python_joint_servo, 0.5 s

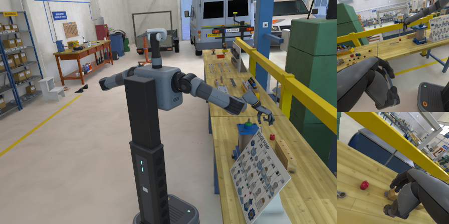R joints 10 70 -30 100 28 -81 101, 525 -523 169, 0 -3 -100, 34 -94 2, 45, tips 17 16 123, 26 78 124, 6 78 125, -13 40 67. L joints -33 68 33 119 118 -84 -33, 331 380 284, -33 -28 -90, -64 76 0, 10, tips 18 -28 108, 26 -65 109, 6 -44 74, -13 -40 67. Torso joints 804. Base. Camera -1047 -1081 933, 68 63 -38, 66 -75 -7
right.servo_j([0.182, 1.215, -0.521, 1.738, 0.482, -1.409, 1.762])
right.gripper.move(0.045)
right.move_thumb(0.017, 0.016, 0.123)
right.move_index(0.026, 0.078, 0.124)
right.move_middle(0.006, 0.078, 0.125)
right.move_ring(-0.013, 0.040, 0.067)
left.servo_j([-0.571, 1.188, 0.579, 2.079, 2.055, -1.468, -0.579])
left.gripper.move(0.010)
left.move_thumb(0.018, -0.028, 0.108)
left.move_index(0.026, -0.065, 0.109)
left.move_middle(0.006, -0.044, 0.074)
left.move_ring(-0.013, -0.040, 0.067)
torso.move(0.804)
base.move(0.000, 0.000, 0.000)

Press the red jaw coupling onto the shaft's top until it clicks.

right.servo_j([0.436, 0.963, -0.681, 1.219, 0.422, -1.201, 1.645])
right.gripper.move(0.046)
right.move_index(0.027, 0.078, 0.124)
left.servo_j([-0.571, 1.187, 0.579, 2.078, 2.055, -1.468, -0.580])
left.move_ring(-0.013, -0.040, 0.066)
